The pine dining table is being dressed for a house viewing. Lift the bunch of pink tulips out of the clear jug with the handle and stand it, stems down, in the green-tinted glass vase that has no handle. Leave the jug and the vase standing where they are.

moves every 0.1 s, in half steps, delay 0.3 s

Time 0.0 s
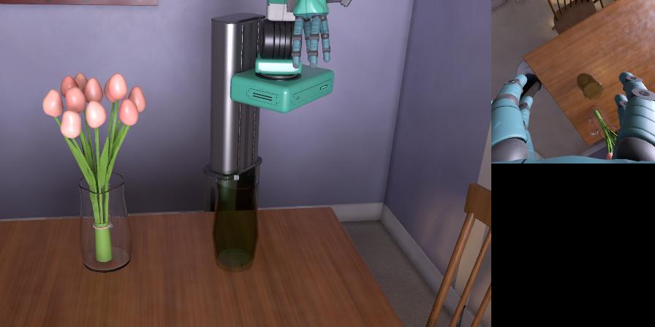C523 R544571568508598483467487406126t518426647i518574647m482574647r482426647e535487651

hold
R492502499497504500500
R479508496492512499500
R465514494486520498500
R451520493482528499500
R444526491480532498500
R440532489480534498500
R440536489479536496500
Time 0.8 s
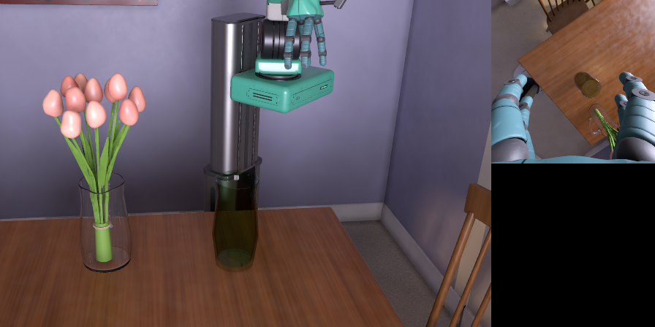C523 R540572567508597477459482410126t518426647i518574647m482574647r482426647e534487653

R440540491479536496500
R441542493479538496500
R441544493480536498500
R441544493482536496500
R441546496481536495500
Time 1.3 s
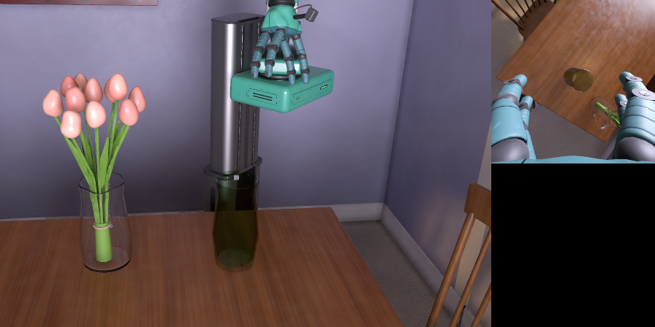C523 R524581564501591458433469432126t518426647i518574647m482574647r482426647e531486655

R442546497481538495500
R440546499481538495500
R442546497481536495500
R440546499481536492500
R438546503479536493500
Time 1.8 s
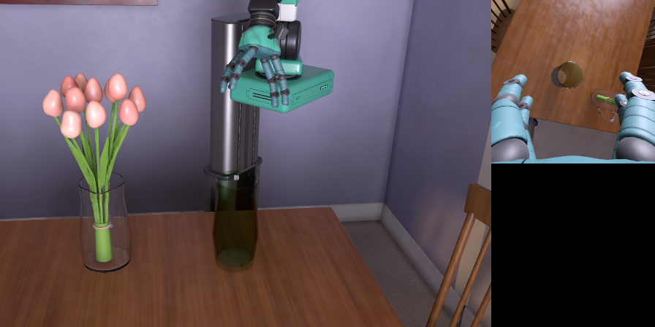C523 R511592562490584446416464460126t518426647i518574647m482574647r482426647e528488650

R437544504479536493500
R437544504478536495500
R438542503478534495500
R440542504478534495500
R438540506476534496500
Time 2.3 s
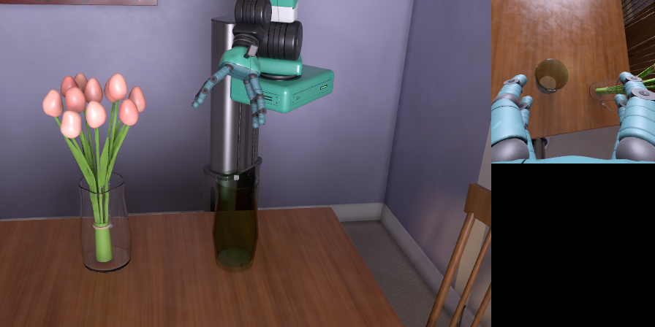C523 R496602562478575438406466492126t518426647i518574647m482574647r482426647e522491641

R438538506476534496500
R437536504475532497500
R437534504472530497500
R435532505470530498500
R434530504469530499500
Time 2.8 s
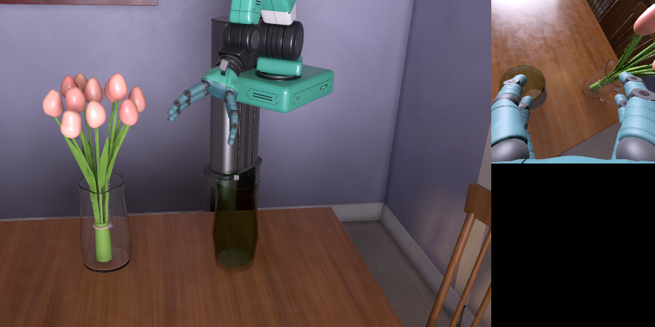C523 R483610563465565433407471521126t518426647i518574647m482574647r482426647e516497630

R436528502468528502500
R437526501467526503500
R437524501465524504500
R437520501464522506500
R439518500462520507500
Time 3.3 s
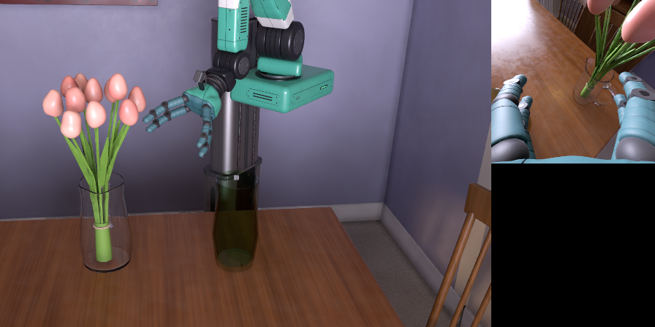C523 R466617563448547429415482550126t518426647i518574647m482574647r482426647e502512615

R444516501463516509500
R450514501465514510500
R459510499470510511500
R469506499476508509500
R480502500485504507500
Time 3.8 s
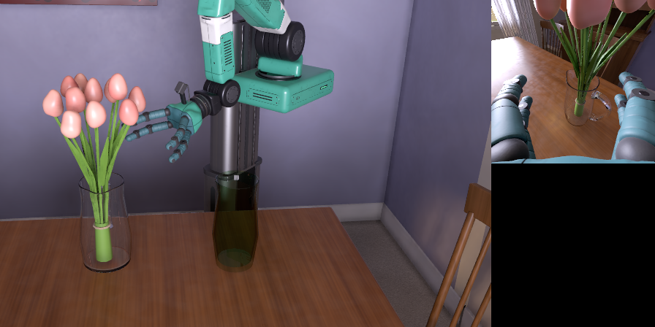C523 R452621563435523427425495566126t518426647i518574647m482574647r482426647e490531605

hold
R498500501
hold
hold
R485504491
